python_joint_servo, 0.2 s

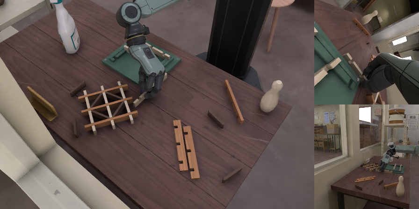R joints 22 20 67 47 -78 -119, 656 -71 24, 44 0 -90, 13 99 6, 6, tips 20 43 149, 31 68 150, 8 69 150, -13 48 80. Torso joints 698. Base. Camera 1151 296 777, -50 -33 -80, -52 85 -2
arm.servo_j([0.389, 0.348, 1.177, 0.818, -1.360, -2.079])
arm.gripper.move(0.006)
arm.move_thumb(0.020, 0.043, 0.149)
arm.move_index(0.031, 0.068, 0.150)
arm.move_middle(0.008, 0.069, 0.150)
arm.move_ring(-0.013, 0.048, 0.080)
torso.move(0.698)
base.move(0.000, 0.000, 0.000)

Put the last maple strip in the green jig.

arm.servo_j([0.389, 0.348, 1.176, 0.818, -1.360, -2.079])
arm.gripper.move(0.000)
arm.move_thumb(0.021, 0.055, 0.145)
arm.move_index(0.030, 0.063, 0.148)
arm.move_middle(0.008, 0.065, 0.148)
arm.move_ring(-0.013, 0.049, 0.078)
